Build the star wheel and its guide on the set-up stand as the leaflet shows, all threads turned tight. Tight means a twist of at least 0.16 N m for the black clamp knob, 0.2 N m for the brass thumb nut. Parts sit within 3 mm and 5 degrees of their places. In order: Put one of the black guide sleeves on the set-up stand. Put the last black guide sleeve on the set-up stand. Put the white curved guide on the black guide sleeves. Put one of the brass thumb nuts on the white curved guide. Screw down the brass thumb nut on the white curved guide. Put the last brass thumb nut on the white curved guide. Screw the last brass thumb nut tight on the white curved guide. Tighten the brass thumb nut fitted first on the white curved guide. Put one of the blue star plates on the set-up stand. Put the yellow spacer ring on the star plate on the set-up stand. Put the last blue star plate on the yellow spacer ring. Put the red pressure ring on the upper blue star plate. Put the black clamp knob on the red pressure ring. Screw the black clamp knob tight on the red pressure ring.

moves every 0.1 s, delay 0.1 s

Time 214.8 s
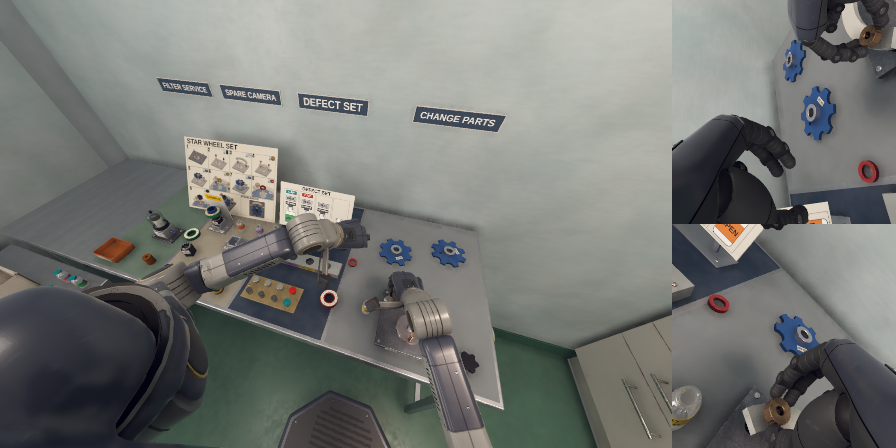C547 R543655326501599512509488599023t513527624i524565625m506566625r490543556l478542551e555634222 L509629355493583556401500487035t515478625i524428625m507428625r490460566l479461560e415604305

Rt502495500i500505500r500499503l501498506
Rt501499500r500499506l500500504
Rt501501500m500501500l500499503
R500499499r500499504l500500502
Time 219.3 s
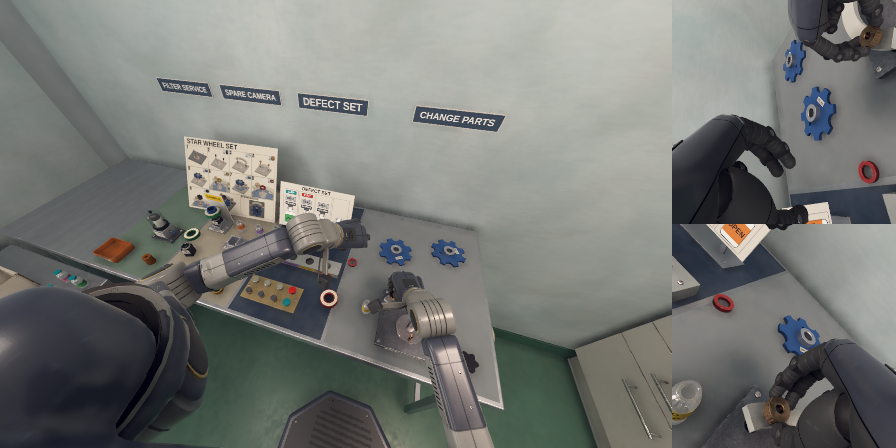C547 R543655326501599511507489599013t509533623i524563625m506559623r490543556l478542551e555634223 L509629355492582556401500487035t515478625i524428625m507428625r490460566l479461560e414604305

Rt515524491i498487495m500497499
hold
Rt515522491
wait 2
R499499499500500500500t516522491m500498499
hold
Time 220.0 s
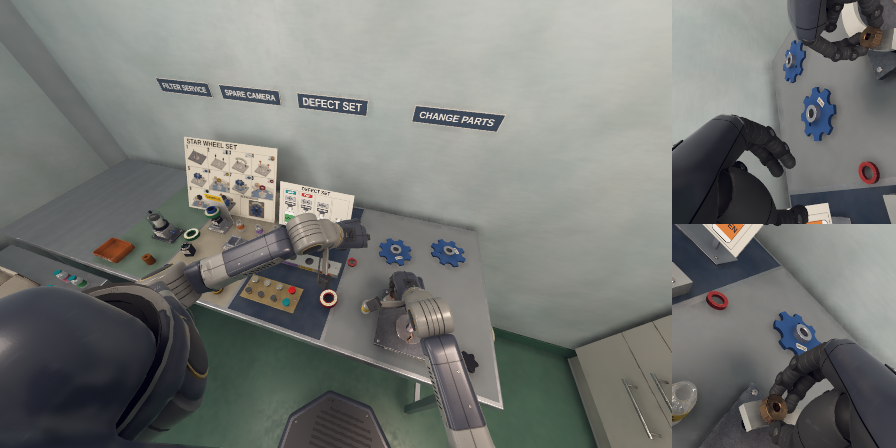C547 R543655326501599511509489599012t511533623i524563625m506558623r490543556l478542551e555634223 L509629355492582556401500487035t515478625i524428625m507428625r490460566l479461560e414604305

hold
hold
Rt513520492
R495499500t507510497i498493498m499500500
R494499500501500501500t500499500i500501500m500501500
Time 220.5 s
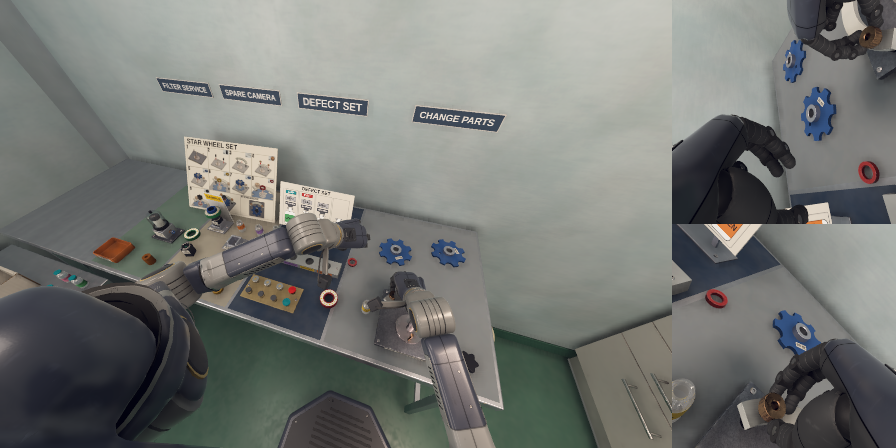C547 R544655326502599510509489599012t514533623i524564625m506556622r490543556l478542551e555634223 L509629355492582556401500487035t515478625i524428625m507428625r490460566l479461560e414604305

R493499500t500499500i500502500m500502500
Rt502498500i500503500m501503500
R496499499t503498500i500504500m500504500
Rt504493500i500508500m500510501r500498502l500499502
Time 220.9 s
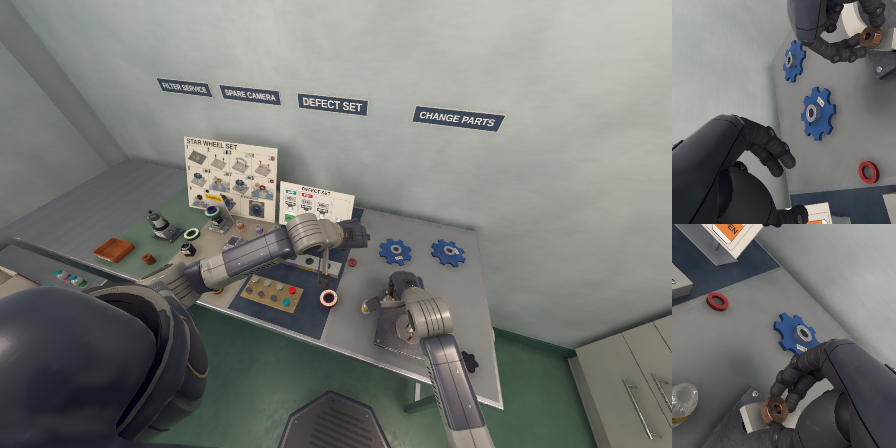C547 R543655327501599511509489599018t510529623i524566625m506559623r490543556l478542551e555634223 L509629355492582556401500487035t515478625i524428625m507428625r490460566l479461560e414604305

Rt504492500i500505500m500513502r500497504l500499503
Rt503493501m500512502r500498507l501498506
Rt501498500m500505501l500500504
Rt500500501m500500501r500500503l500500502
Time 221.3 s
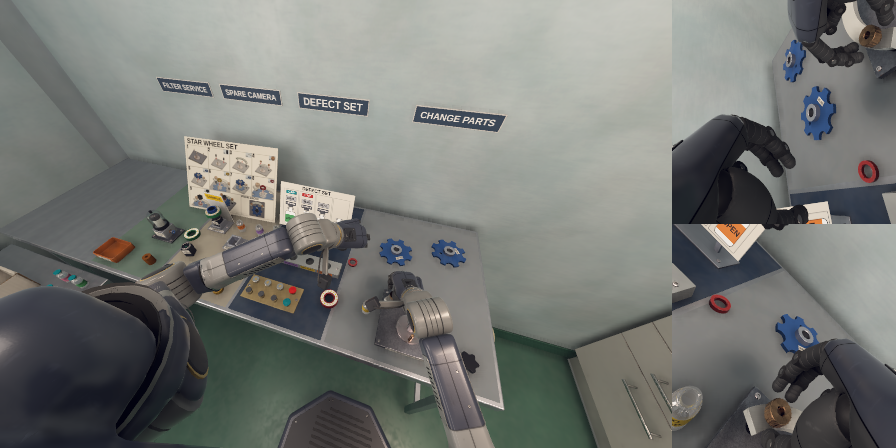C547 R542655326501599511509489599036t515521624i524572625m506572624r490540560l478540554e556634223 L509629355493583556401500487035t515478625i524428625m507428625r490460566l479461560e415604305

R501498498r500500502l500500502
R500497498r500500502
R500494499r500500502
R500492499r500500502l501500501
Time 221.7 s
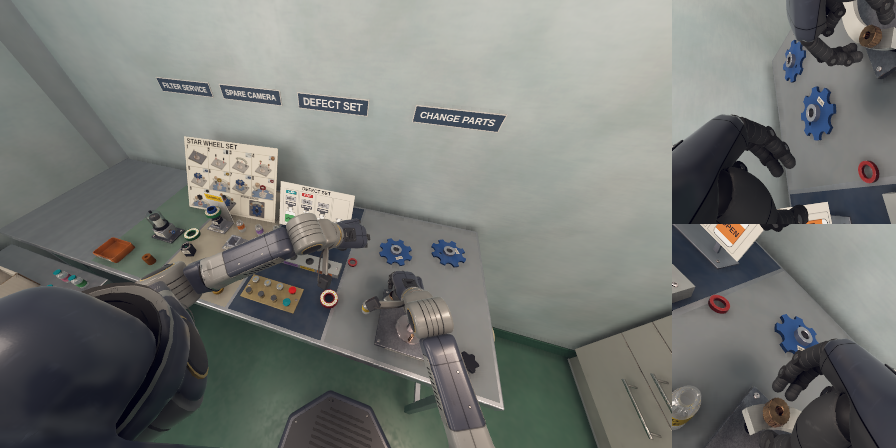C547 R542654326501599511509489599036t515521625i524572625m506572625r490540564l478540557e556634223 L509629355493583556401500487035t515478625i524428625m507428625r490460566l479461560e415604305

R500493499l501500501
hold
Rl500499501
hold
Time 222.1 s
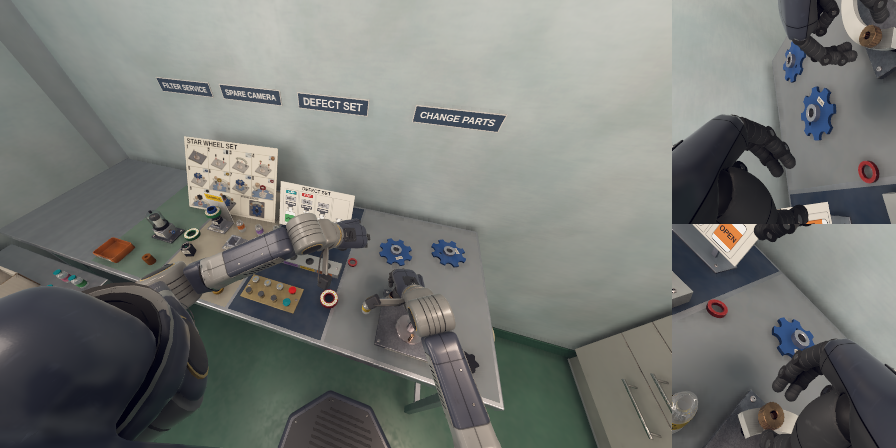C547 R542652326501599511509489599036t515521625i524572625m506572625r490540566l479540559e559634224 L509629355493583556401500487035t515478625i524428625m507428625r490460566l479461560e414604305

hold
Rt499499500i499502501m500499499
Rt500491501i498511502m499488492
Rt500479501i496523501m499478477
Rt500472499i493527499m500475460
Rt500476497i494522496m501485461
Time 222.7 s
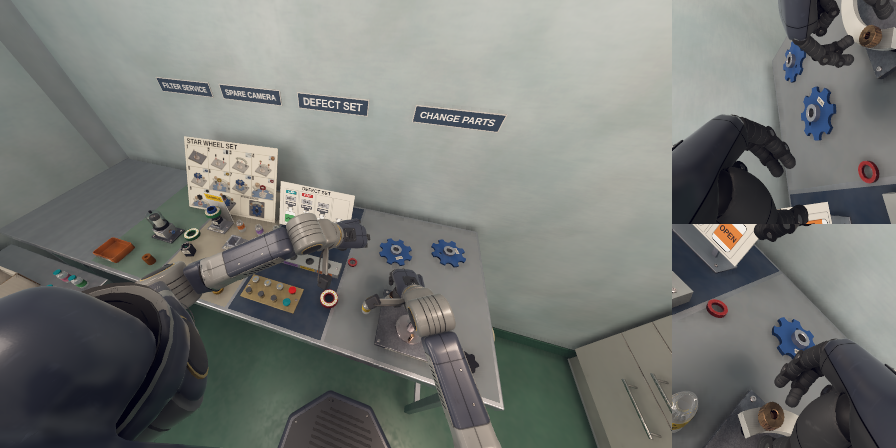C547 R542652326501599511509489599044t515512626i522584627m505559615r490540566l479539559e559634224 L509629355493583556401500487035t515478625i524428625m507428625r490460566l479461560e415604305

Ri495511497m501495475
hold
Rm500500496
Rt500499500
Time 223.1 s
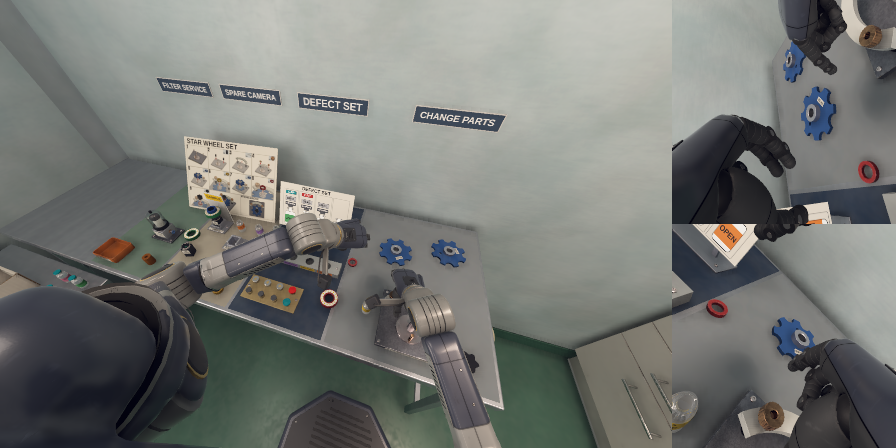C547 R542652326501599511509489599071t515489623i515605624m506544576r490540566l479539559e559634224 L509629355493583556401500487035t515478625i524428625m507428625r490460566l479461560e415604305

hold
hold
hold
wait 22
R501488499501501500500 L495492500500498500500
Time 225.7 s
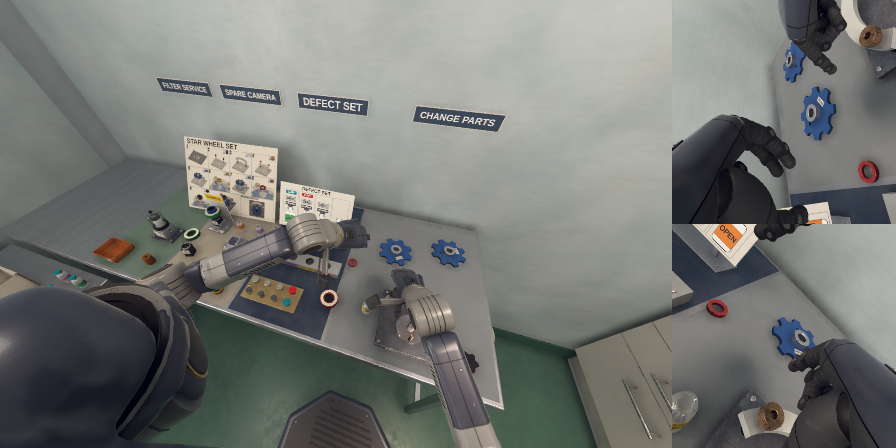C547 R542652326501599511509489599072t515488623i515605624m506544574r490540566l479539559e559634224 L509629355493583556401500487035t515478625i524428625m507428625r490460566l479461560e415604305

R502476502502504501500t500504501i500491502 L487485503500496500500
R505475515506513502500t500511501i500483501 L470488509500491500500
R509480528511523504500i500484501 L455495515500487500500
R510493537514529505500t500513500i500489500 L448500517500485500500
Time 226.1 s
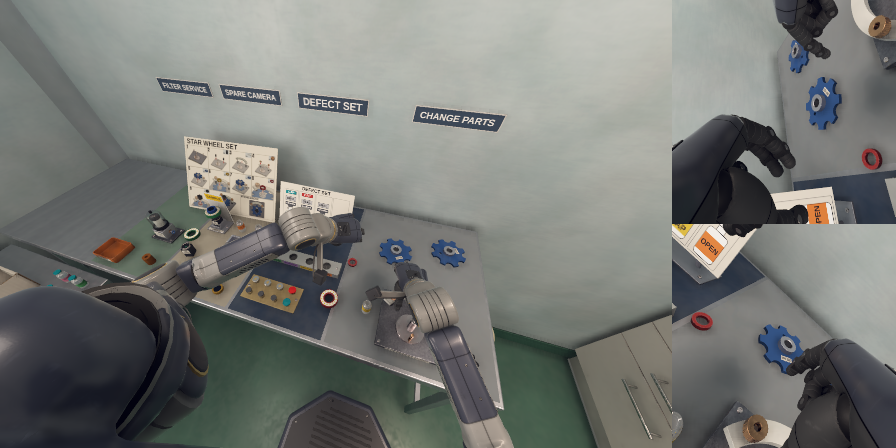C547 R543645330501599515518485597062t515493624i515596626m506544574r490540566l479539559e566632231 L502625357489583555402500480035t515478625i524428625m507428625r490460566l479461560e411603303

R510506541514532506500t500512500i500494500 L450502516501486500500e481500476
R512512544513533509500t500512500i500495500 L465507511501490500500e489501482
R514513546511534512500t500506500i500496500 L483512505500495501500
R515514547508533516500t500499500i500499500 L495510501
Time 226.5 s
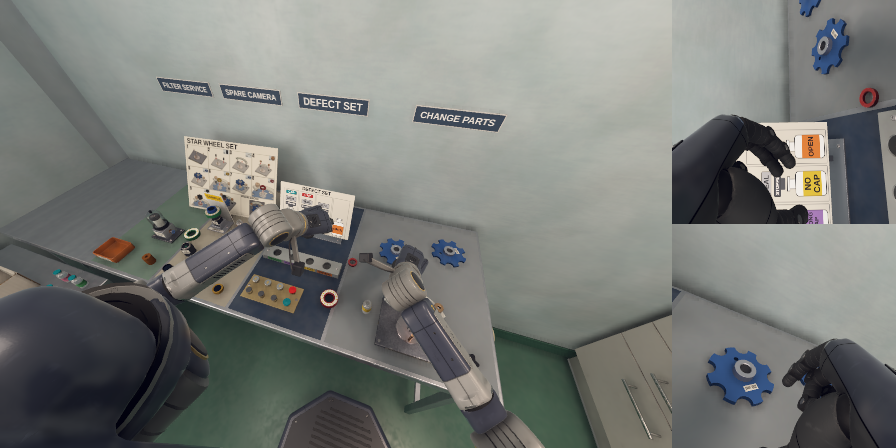C547 R549645348503594533561472574041t515508624i515584625m506544574r490540566l479539559e571629247 L482626364479582553408501461035t515478625i524428625m507428625r490460566l479461560e404604293

R515514548505531519500t500507500i500491500m500500499r500500499l500500499 L500503500500499500500
R515516546503528521500t500502500i500499500m500499500r500499500l501500500e488473549
R513519541502525520500t500508500i500493500m500500499r500500499e486472543
R508522525501516514500t500498500i500504500m500500501r500500501l500500501
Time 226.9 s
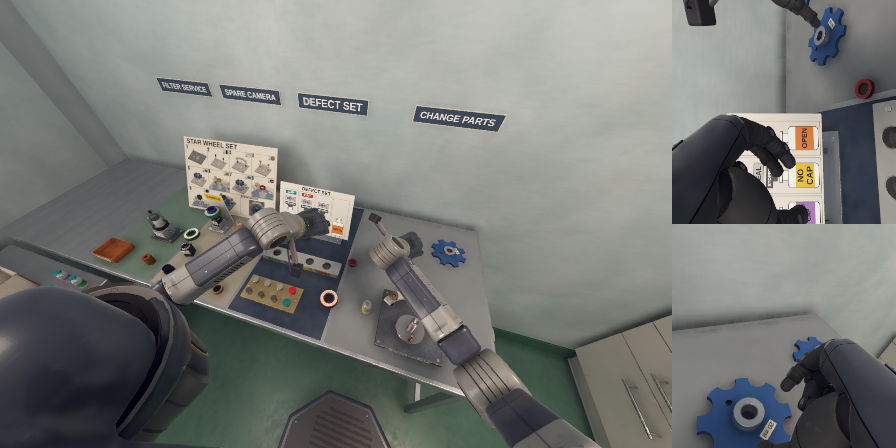C547 R554652369496591541593488536032t515514624i515578625m506544574r490540566l479539559e567619269 L480629364477583552409500459035t515478625i524428625m507428625r490460566l479461560e403605291

R504523509500507507500t500498500
R503515500500502502500
hold
hold
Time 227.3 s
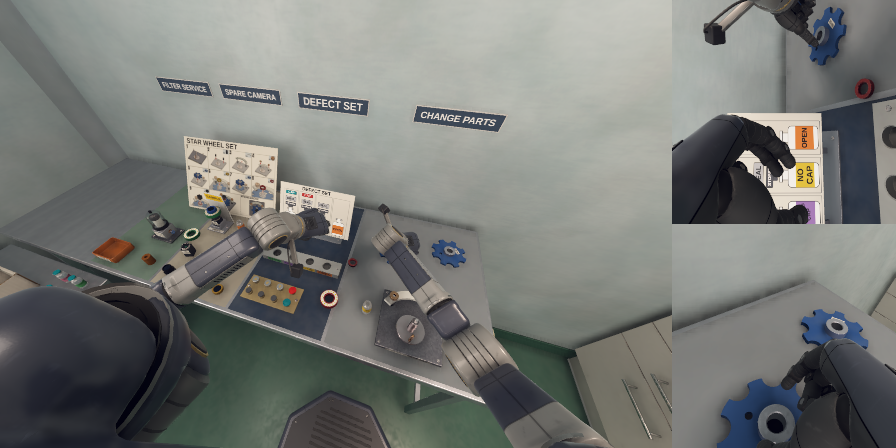C547 R556660377491590542598500521035t515512624i515581625m506544575r490540566l478539560e563614276 L481629364477583552409500459035t515478625i524428625m507428625r490460566l479461560e403605290

R501500498
hold
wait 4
R500507498
R499513497
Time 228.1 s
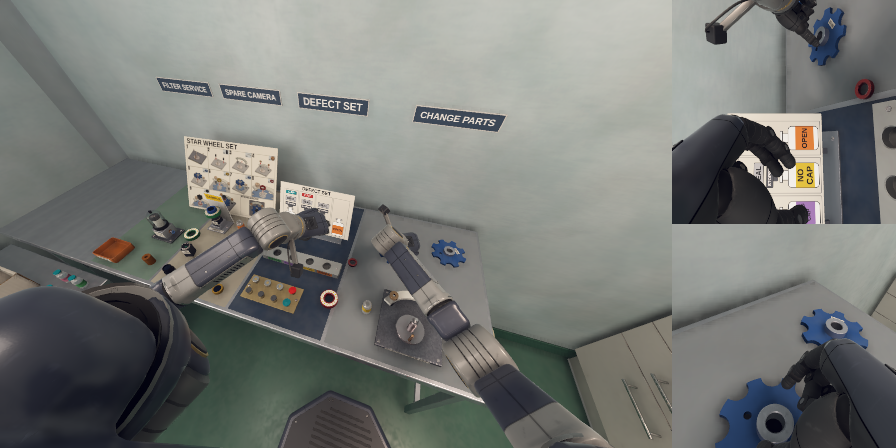C547 R556660377491590543598500521036t515512624i515582625m506544575r490540566l478539560e563614276 L481629364477583552409500459035t515478625i524428625m507428625r490460566l479461560e403605291

R499514497
R500510498
R501506498
hold
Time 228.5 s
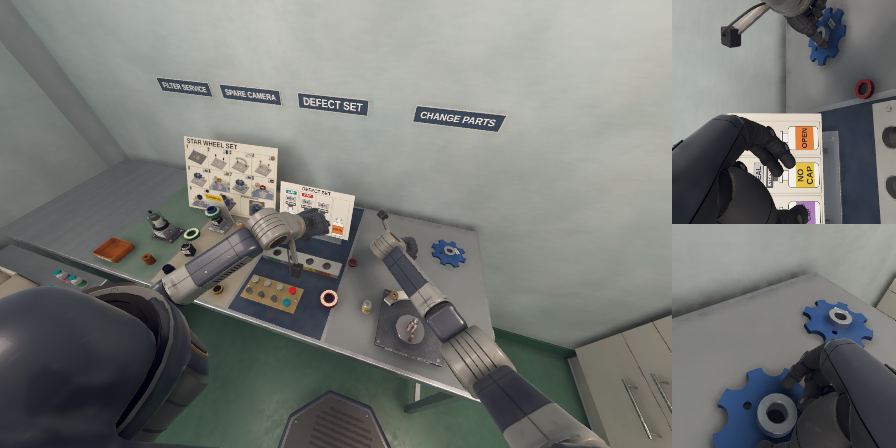C547 R556666376491590543598500521036t515512624i515582625m506544575r490540566l478539560e562615275 L481629364477583552409500459035t515478625i524428625m507428625r490460566l479461560e403605291

hold
Rt500505500i500496500
Ri500495500
Rt500505500i500495500
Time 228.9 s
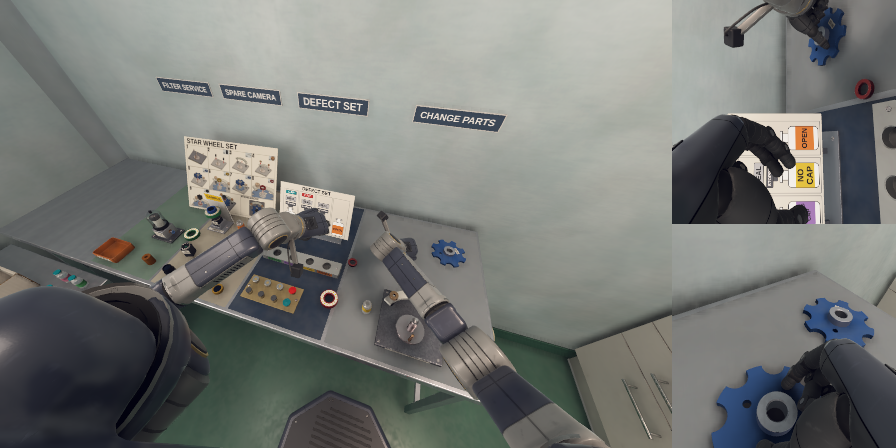C547 R556666376491590543598500521033t516514624i515580625m506544575r490540566l478539560e562615275 L481629364477583552409500459035t515478625i524428625m507428625r490460566l479461560e403605291

Rt500504500i500495500
Rt499504500i500495500
Rt499504500i500495500
R500499499t499504500i500495500
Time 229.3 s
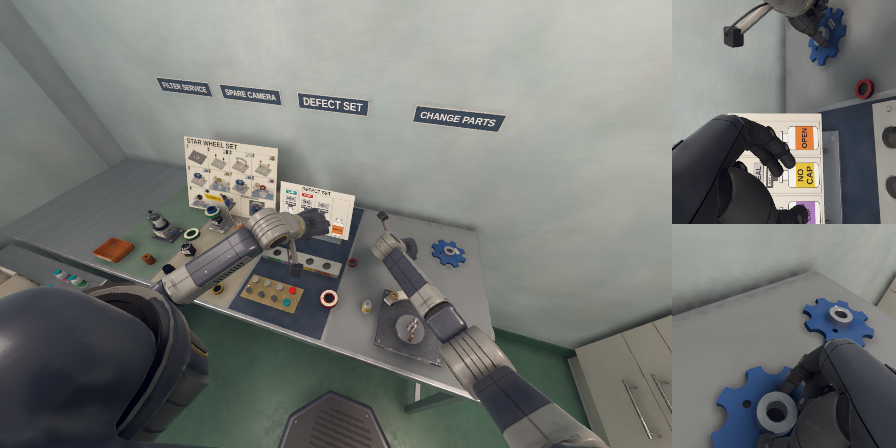C547 R556666376491590543598500521026t516518625i515574626m506544575r490540566l478539560e562615275 L481629364477583552409500459035t515478625i524428625m507428625r490460566l479461560e403605291

Rt500505500i500499500
Rt500505500
Rt500506499i500492499m500500499r500500499l501500499
Rt501516496i502481495m500500497r500500497l501501498
Rt502525492i504471491l501500497
Rt501520495i503478494m500500497r500500497l501500497
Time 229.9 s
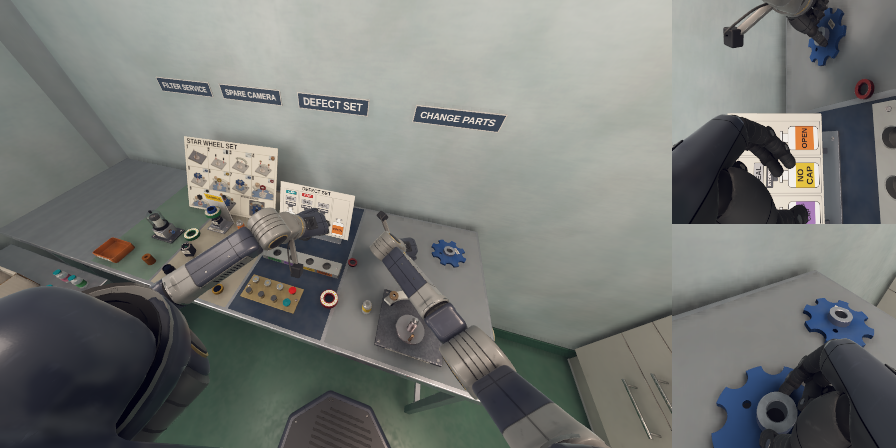C547 R556666376491590542598500521021t516522624i515571625m506544573r490540565l479539558e562615275 L481629364477583552409500459035t515478625i524428625m507428625r490460566l479461560e403605291

Rt500512497i501487497m500500497r500500497l501500497
Rt500511498m500500497r500500497
Rm500500497r500500497l500500498
Rm500500497r500500497l500500498
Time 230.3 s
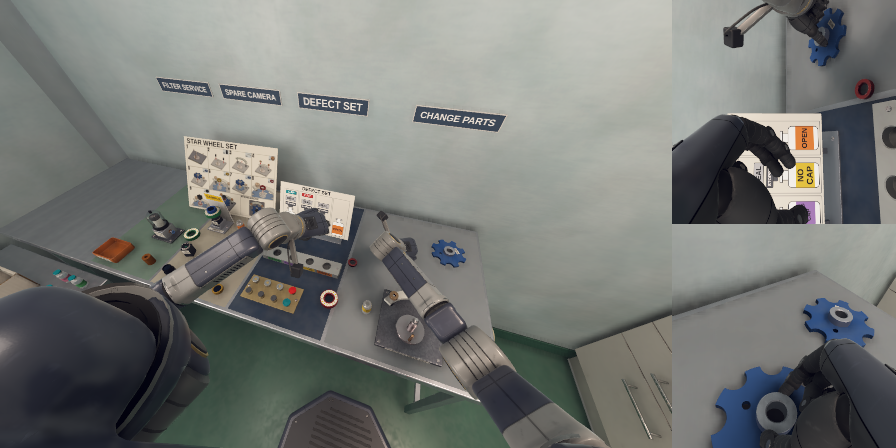C547 R556666376491590542598500521021t515521624i515571625m506544569r490540561l479539555e562615275 L481629364477583552409500459035t515478625i524428625m507428625r490460566l479461560e403605291

hold
Rt501513497m500500497r500501497l500501498
R501497499
R501488498501499500500m500500497
R501477496501497500500
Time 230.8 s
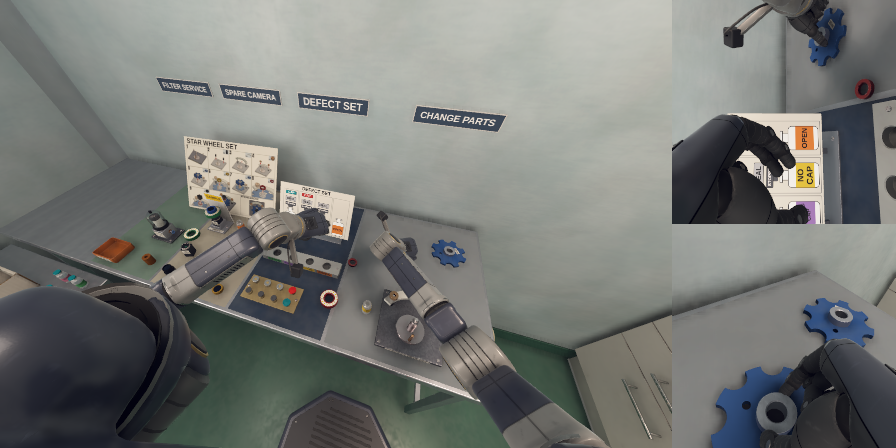C547 R556666376491590542598500521021t515521624i515571625m506544565r490541558l479540552e562615275 L481629364477583552409500459035t515478625i524428625m507428625r490460566l479461560e403605291

R501469488500488500500m500501498r499501499l500501499
R502466479500478500500t501514497i502486497
R503474471500470500500t501517496i503483496r500501499l500501499e526519461
R502483467500466500500t501520496i503480495r500502499
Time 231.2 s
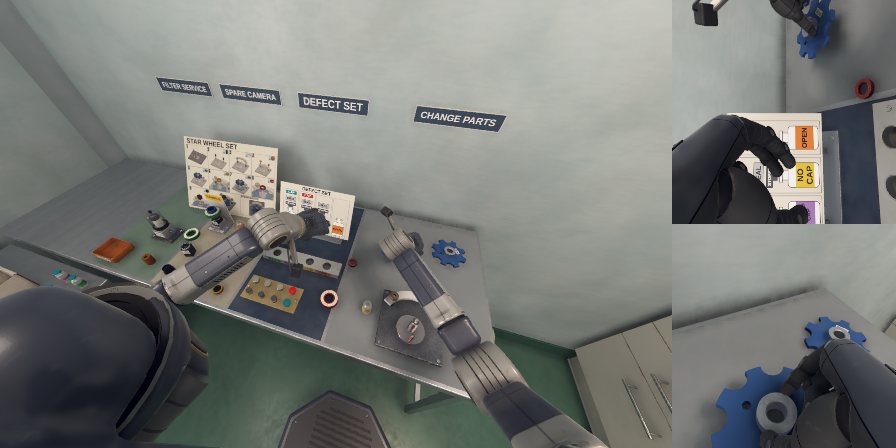C547 R556655371483590540593500538022t515521624i515571625m506545563r490541557l478541551e569620267 L481629364477583552409500459035t515478625i524428625m507428625r490460566l479461560e404605290

R500487467500464500500t501523494i503478493
R500488468500464500500t502525493i503475492
R500488469500464500500t503528492i504473491
R500488469501464500500e514502478 L500500499
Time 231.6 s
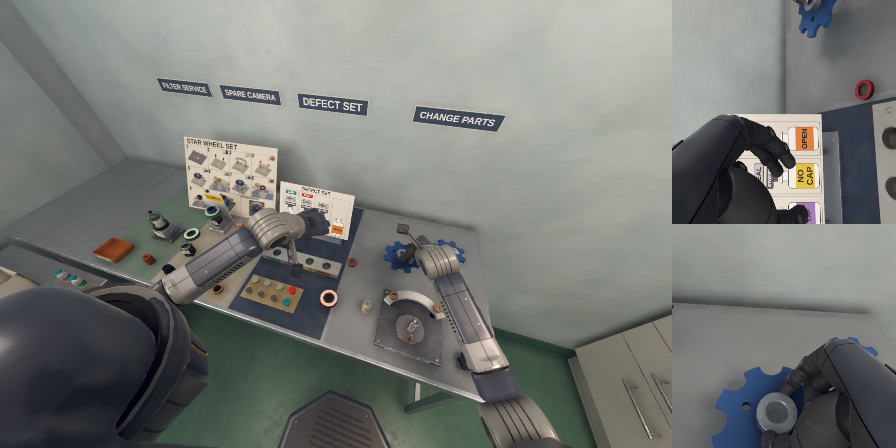C547 R556649357465590526561501579021t514522624i514570625m506545563r490543556l478541551e575627249 L480629364477583552409500459035t515478625i524428625m507428625r490460566l479461560e403605291

R499488468501464500500
R500488468500464500500
R499488468500463500500
R499489468499463500500
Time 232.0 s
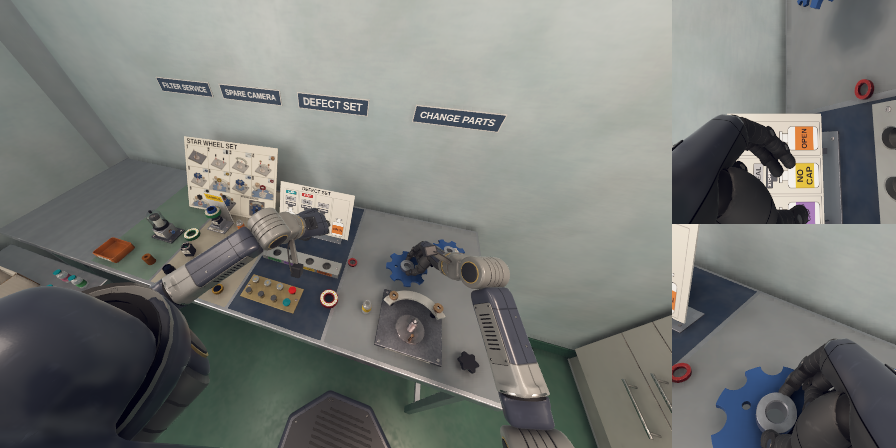C547 R555643343457590506513499599021t514522624i514570625m506545563r490543556l478541551e581627241 L481629364477583552409500459035t515478625i524428625m507428625r490460566l479461560e403605291

R498489468499463500500
R498489468499463500500
R498489468499464500500
R498488468499464499500e520483514
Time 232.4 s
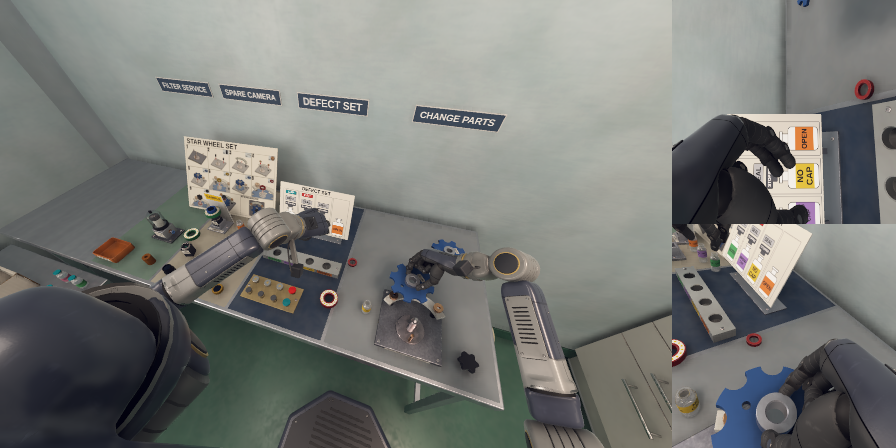C547 R554639329460590483459499591021t514522624i514570625m506545563r490543556l478541551e588623243 L481629364477582552409500459035t515478625i524428625m507428625r490460566l479461560e403605291

R497488468499463499500e518483516
R498490468499464500500e513485516
R497499469499466500500e508489514
R497508472499470499500e508490510
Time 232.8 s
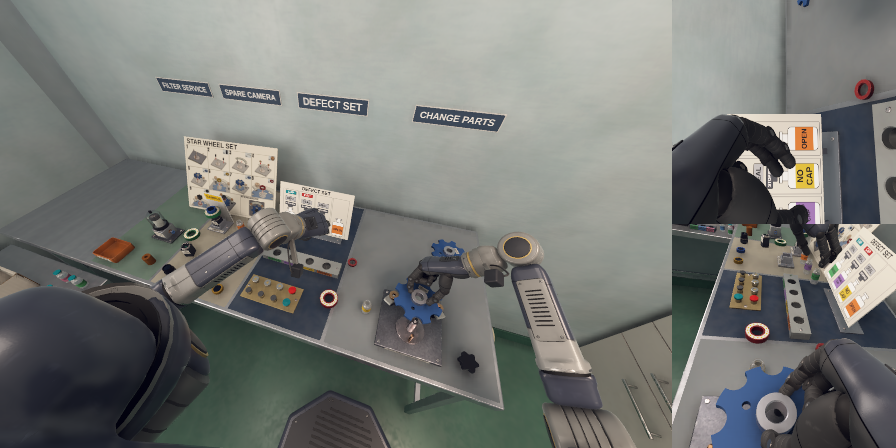C547 R553634315474590466418499558021t514522624i514570625m506545563r490543556l478541551e595617248 L481629364477582552409500459035t515478625i524428625m507428625r490460566l479461560e403605291

R498515482499481500500e508492504
R500518492499492500500e504496500
R501513497
hold
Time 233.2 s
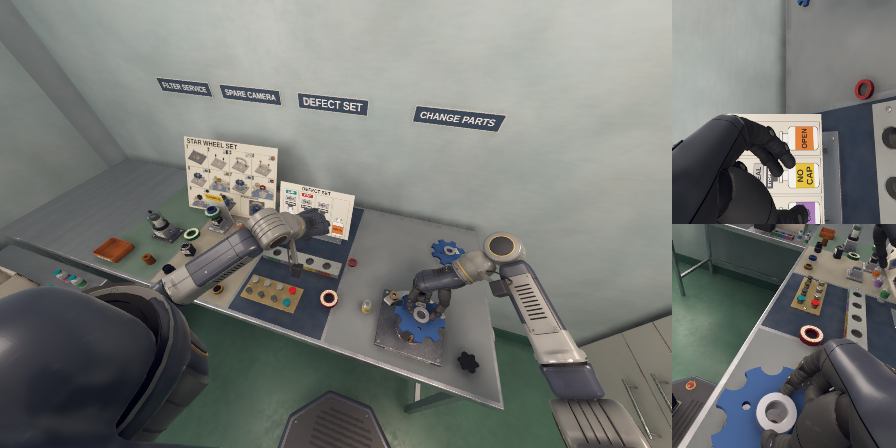C547 R553640307486590459405499531021t514522624i514570625m506545563r490543556l478541551e598614249 L481629364477582552409500459035t515478625i524428625m507428625r490460566l479461560e403605291

hold
hold
hold
hold
R499499500
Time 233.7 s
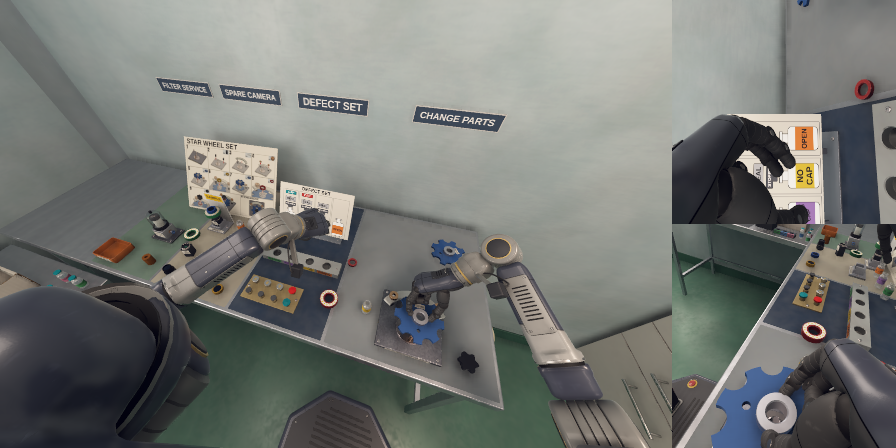C547 R553641307486590459405500531021t514522624i514570625m506545563r490543556l478541551e597614249 L481629364477582552409500459035t515478625i524428625m507428625r490460566l479461560e403606291

hold
hold
hold
R500500499
R500502499
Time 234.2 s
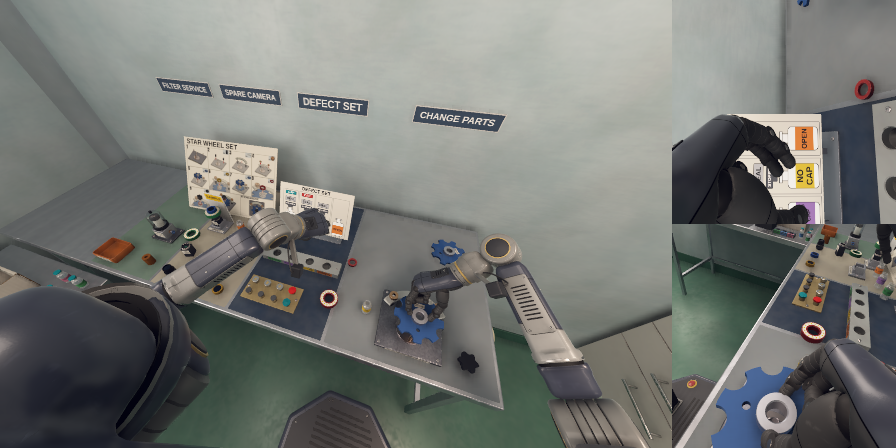C547 R553641307486590459405500531021t514522624i514570625m506545563r490543556l478541551e597614250 L481629364477582552409500459035t515478625i524428625m507428625r490460566l479461560e403606291

R499505499
R499505499
R499505500499501500500
R500505500
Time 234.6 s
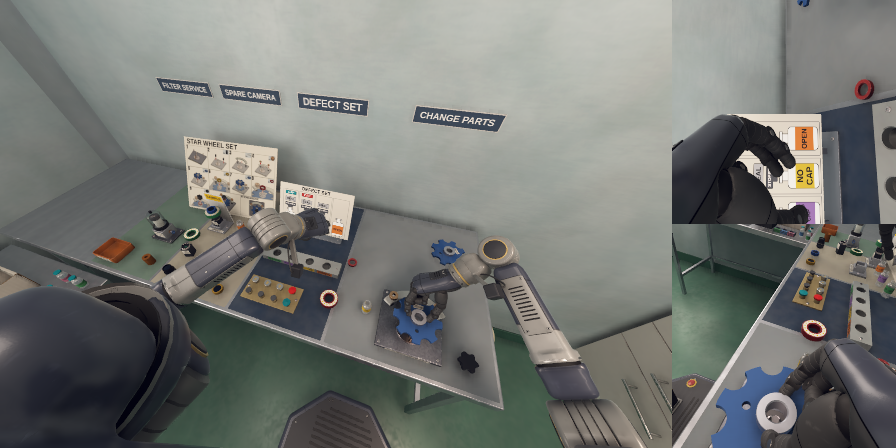C547 R553643307486590459405500531021t514522624i514570625m506545563r490543556l478541551e597615249 L481629364477582552409500459035t515478625i524428625m507428625r490460566l479461560e403606291

R500505499
R499505499
R499505499
R500505499500500499500
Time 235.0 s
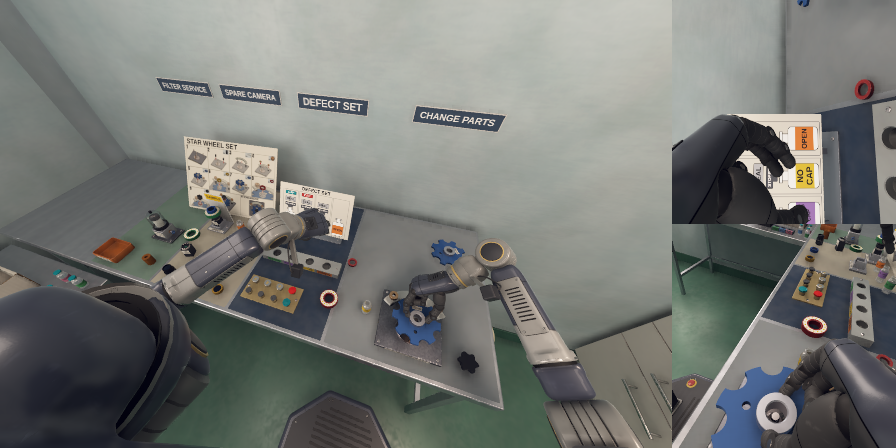C547 R552646307486590458405500532021t514522624i514570625m506545563r490543556l478541551e596615249 L481629364477582552409500459035t515478625i524428625m507428625r490460566l479461560e403606291

R500505499
R500504499
R500504499
R500505499
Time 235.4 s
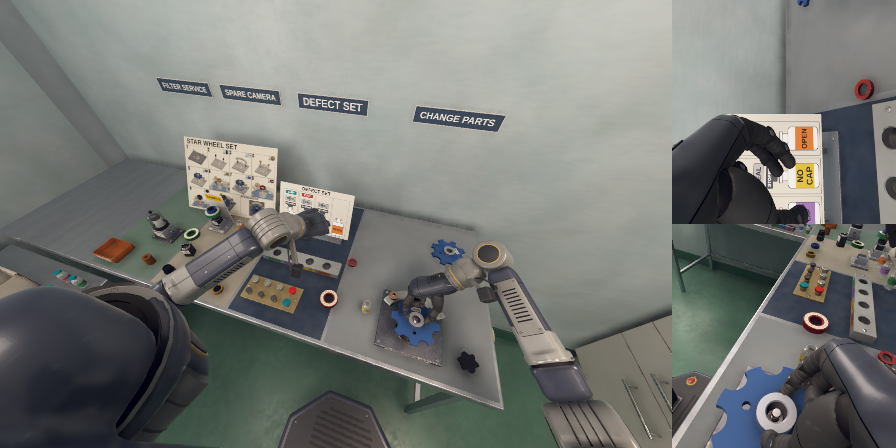C547 R552648307487590458405501532021t514522624i514570625m506545563r490543556l478541551e596616249 L481629364477582552409500459035t515478625i524428625m507428625r490460566l479461560e403606291

R500505499
R500505499
R499505499
R499505499
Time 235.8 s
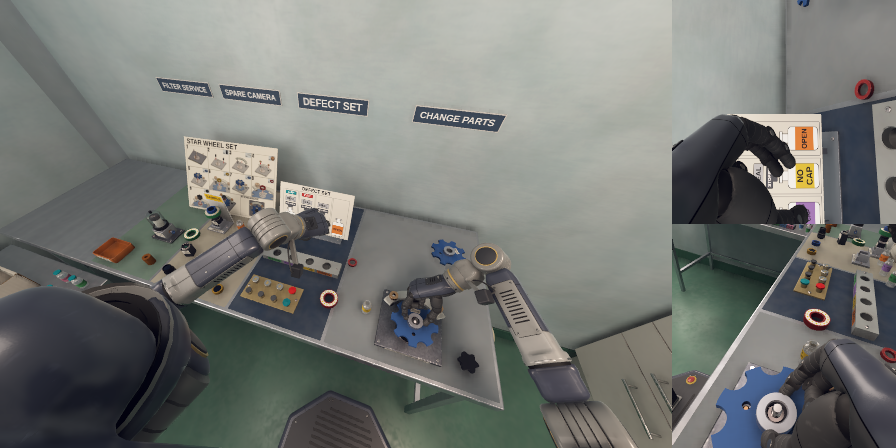C547 R552651307487590458405501532021t514522624i514570625m506545563r490543556l478541551e595616249 L481629364477582552409500459035t515478625i524428625m507428625r490460566l479461560e403606291

R500504499
R500504499
R500505499
R500505499
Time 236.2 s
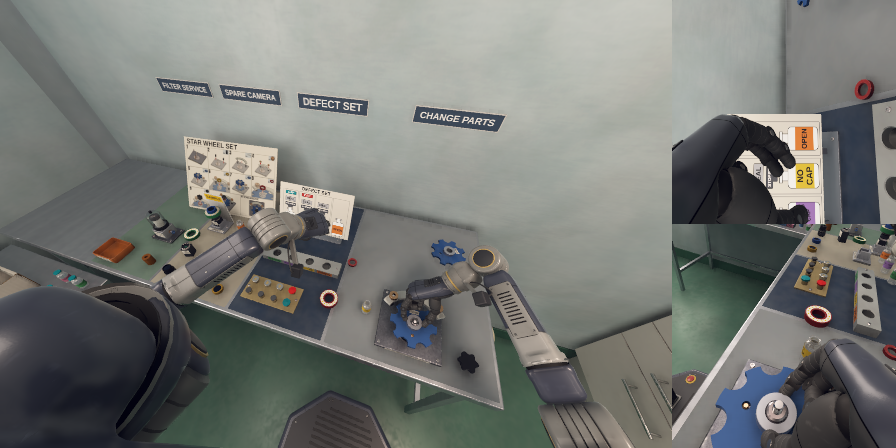C547 R552653307487590458405501532021t514522624i514570625m506545563r490543556l478541551e594617248 L481629364477582552409500459035t515478625i524428625m507428625r490460566l479461560e403606291

R500505499
R500505499
R500505499
R500504499
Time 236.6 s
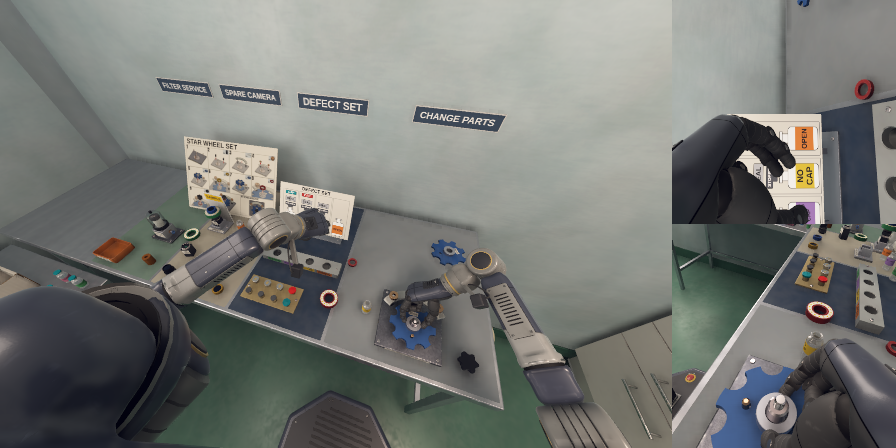C547 R552656307487590458405501532021t514522624i514570625m506545563r490543556l478541551e594617248 L481629364477582552409500459035t515478625i524428625m507428625r490460566l479461560e403606291

R500504499
R500505499
R500505499t504528491
R500505499
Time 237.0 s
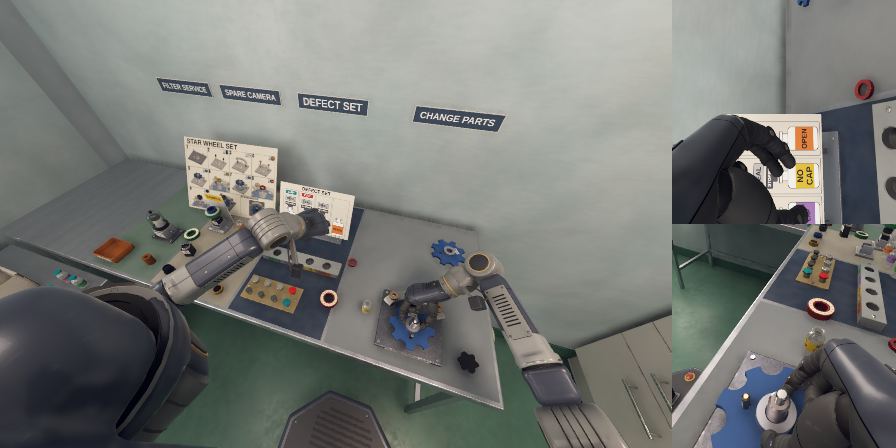C547 R552658308487590458405501532021t514522624i514570625m506545563r490543556l478541551e593618248 L481629364477582552409500459035t515478625i524428625m507428625r490460566l479461560e403606291

R500505499
R499505499
R499505499
R500504499
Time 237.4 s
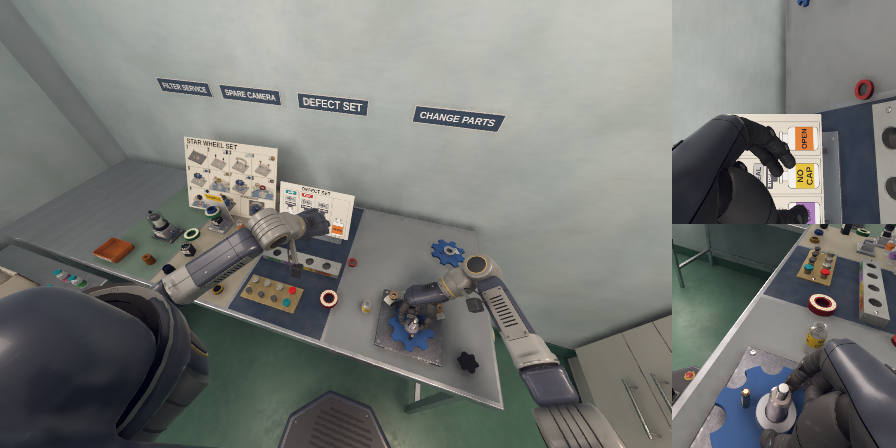C547 R552661308487590458405501532021t515522624i514570625m506545563r490543556l478541551e593618248 L480629364477582552409500459035t515478625i524428625m507428625r490460566l479461560e403606291

hold
R500501499t502519495i503482495
Rt500504499i500496499
R500500499t500499500i500501500
Rt500498500i500503500
Rt500498500i500504500
Rt500496500i500505500m500500501r500499501l500500501
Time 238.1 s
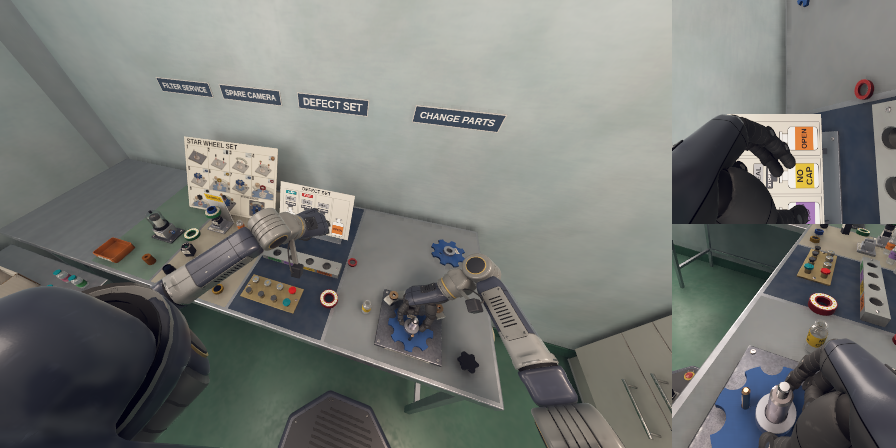C547 R552662308487590458405501532025t515519624i515572625m506545563r490543556l478541551e593618248 L481629364477583552409500459035t515478625i524428625m507428625r490460566l479461560e403606291

Rt500491500i500511500m500499505r500498504l500499503
Rt500491500i500512500m500499506r500499503
Rt500495500i500511500m500500506r500499506l501498505
Rt500499500m500500506l500500504
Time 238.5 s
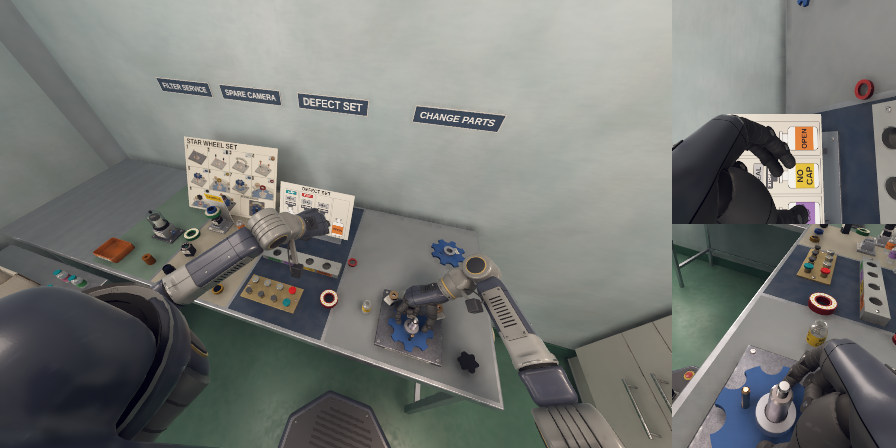C547 R552662308487590458405501532038t515511624i515583625m506544568r490542559l478540554e593618248 L481629364477582552409500459035t515478625i524428625m507428625r490460566l479461560e403606291

Rt500502500m500500505l500500503
Ri500502500m500500504r500499504l501499503
Rt500506500i500495501m500500502
Rt500514499i501485500m500500498r499500500l501500500
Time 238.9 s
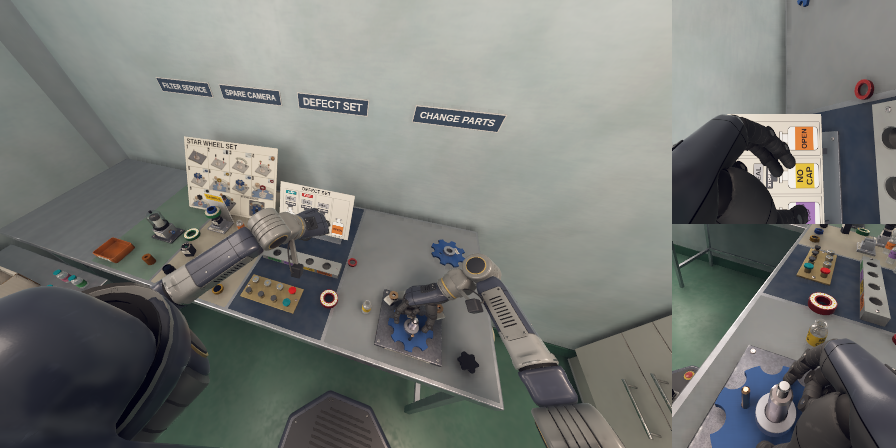C547 R552662308487590458405501532039t515512624i515587625m506544574r490540565l479539558e593618248 L481629364477582552409500459035t515478625i524428625m507428625r490460566l479461560e403606291

Rt501522496i502475497m500500497r500500497l500500497
R500498499t500495500i500499500m500499500r500500499l500500499
R499490499t500490501i499510501m500500502r500500502l500500502e505496502
R499478499t500488501i499512501r500500502l500500502
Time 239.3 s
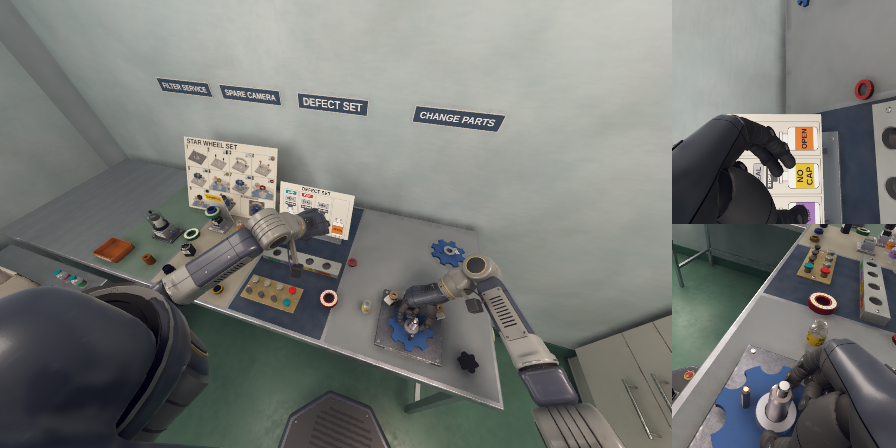C547 R552661308487590458405501532026t515518624i516575625m506543573r490540564l479539557e592618248 L480629364477582552409500459035t515478625i524428625m507428625r490460566l479461560e403606291

R500465498t499495500i499504500r500500502l500500502
R500455498t500499500
R501452499500500501500t500501500i500498500
R500459499t500501500e510488510
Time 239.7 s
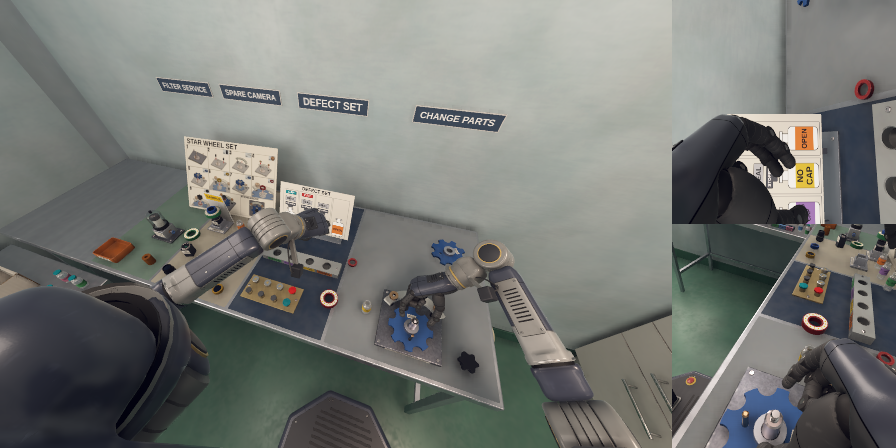C547 R552645308487590458405501532037t515511624i515583626m506544574r490540566l478539560e596616249 L481629364477582552409500459035t515478625i524428625m507428625r490460566l479461560e403606291

R500478499t500501500
R500494499499500500500
hold
hold
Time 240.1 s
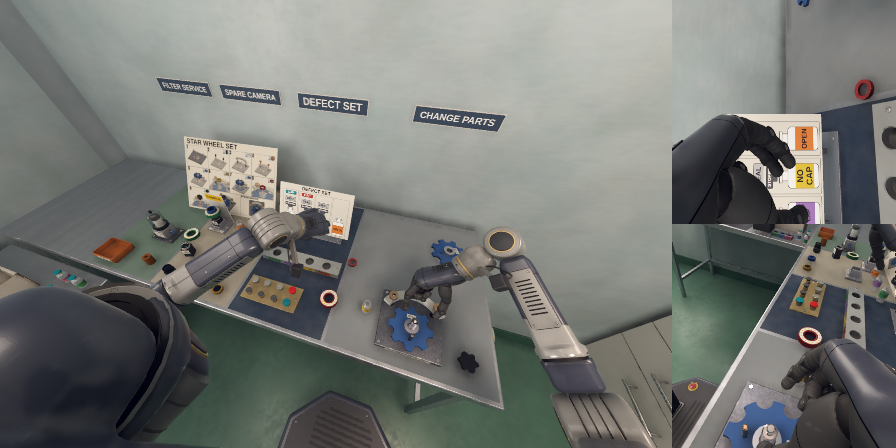C547 R552636308486590458405501532036t515512624i515581626m506544574r490540566l478539560e598613251 L481629364477583552409500459035t515478625i524428625m507428625r490460566l479461560e403605291

hold
hold
R500500498
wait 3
R500497499e500496501 L500496499e500496501
R500490499e500489501 L500489499e500490501
